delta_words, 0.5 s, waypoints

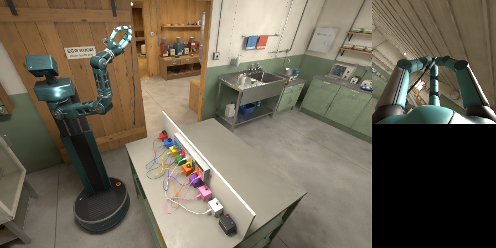R -317 107 1063, 61 -71 35, 12 -35 -93, 10, tips 0 -15 152, 9 5 151, -13 7 152. Base. Camera 1943, 2 56 83, 100 -3 0

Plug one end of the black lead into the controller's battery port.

R right 1 near 2 close 10t500503499i500500500m503497499 B598500496
